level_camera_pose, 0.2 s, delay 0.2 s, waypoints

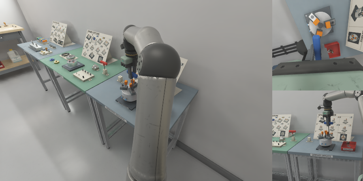R -22 379 627, 0 100 -1, 77 0 63, 17. Camera 606, 0 61 79, 100 0 0
R495595407500600499577500563017

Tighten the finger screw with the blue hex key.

R495595407500600500500500600008
